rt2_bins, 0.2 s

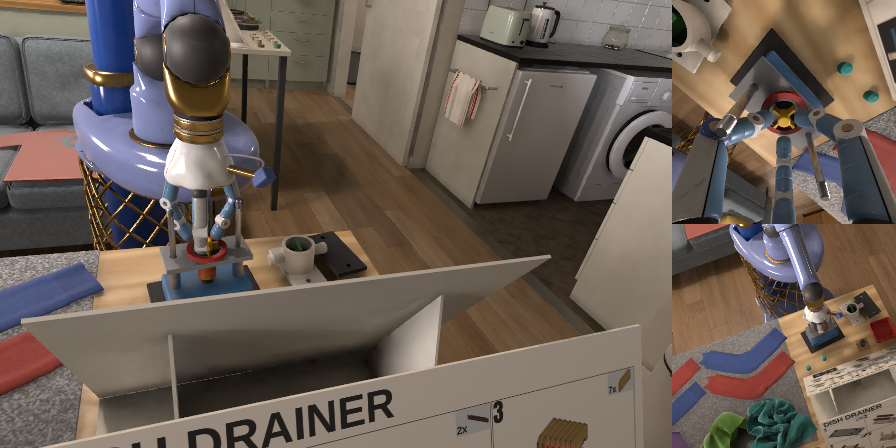R 474 -133 914, 0 0 -100, 3 -100 0, 27, tips 0 -22 147, 18 11 146, -19 11 146. Base. Camera 980 -381 1285, -61 61 -52, 65 75 12

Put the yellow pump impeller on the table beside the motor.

0 128 128 128 128 128 128 211 128 131 128 126 127 128 130 127 128 128 128 128
